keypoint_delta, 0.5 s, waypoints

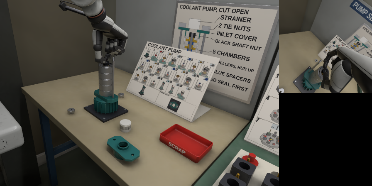R -120 232 788, -1 100 1, 50 0 87, 5, tips 19 46 155, 34 80 156, 9 64 89, -14 60 80, -31 59 72. Base. Camera 457, 3 41 91, 100 -7 0

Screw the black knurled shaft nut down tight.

R498503500499501509507501489t512520491i496484490m500500500r499501499l501499500 B500500500
